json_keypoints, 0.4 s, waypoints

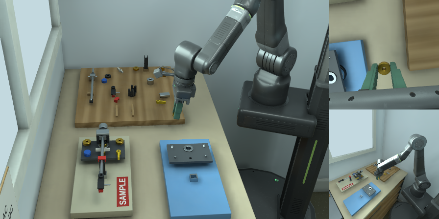R 374 358 100, 12 3 -99, 31 -95 1, 24. Base. Camera 162 1512 888, 18 -81 -55, -97 -24 4
{"arm": {"points": [360.0, 353.9, 218.9, 367.4, 378.5, 99.6, 380.9, 336.7, 100.0]}, "base": [0.0, 0.0, 0.000]}

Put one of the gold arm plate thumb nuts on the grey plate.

{"arm": {"points": [272.9, 427.3, 223.6, 279.7, 443.4, 104.5, 290.1, 426.0, 104.4]}, "base": [-0.1, 0.0, 0.000]}
